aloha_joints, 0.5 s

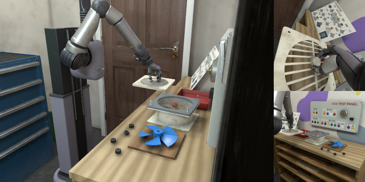R joints 155 -11 36 116 53 -2 -64, 409 132 117, 0 1 -100, 69 73 1, 25, tips 12 21 104, 20 59 105, 5 59 105, -9 36 47. Torso joints 696. Base. Camera 803 -1007 463, -38 86 -33, 91 41 0
[2.704, -0.193, 0.629, 2.021, 0.918, -0.026, -1.113, 0.31, 0.012, 0.021, 0.104, 0.020, 0.059, 0.105, 0.005, 0.059, 0.105, -0.009, 0.036, 0.047, 0.696, 0.000, 0.000, 0.000]

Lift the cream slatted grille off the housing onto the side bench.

[2.311, -0.050, 0.692, 2.010, 0.706, 0.298, -1.180, 0.13, 0.015, 0.039, 0.098, 0.018, 0.049, 0.102, 0.005, 0.050, 0.102, -0.009, 0.036, 0.047, 0.696, 0.000, 0.000, 0.000]
